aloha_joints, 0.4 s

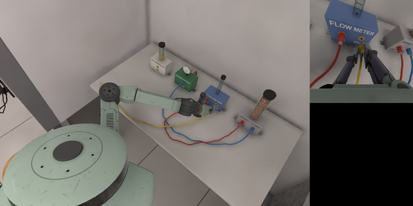R joints -34 104 94 116 125 48 -89, 781 -296 62, 62 -48 -62, -35 -88 33, 15. Torso joints 611. Base. Camera 40 -238 1026, 56 21 -80, 35 -94 0
[-0.599, 1.821, 1.635, 2.026, 2.174, 0.831, -1.554, 0.12, 0.611, 0.000, 0.000, 0.000]

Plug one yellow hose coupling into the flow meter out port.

[-0.596, 1.818, 1.637, 2.018, 2.176, 0.827, -1.548, 0.00, 0.611, 0.000, 0.000, 0.000]
